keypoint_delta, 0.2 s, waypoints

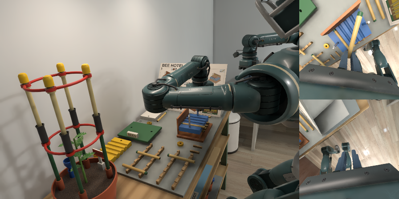R 486 372 1057, -1 100 -1, 77 1 64, 18. L 187 408 853, -1 100 1, 98 1 20, 11. Base. Camera 566, -4 37 93, 99 11 0

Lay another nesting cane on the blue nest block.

R500500500500500500500500500 L523501520487500506513500496
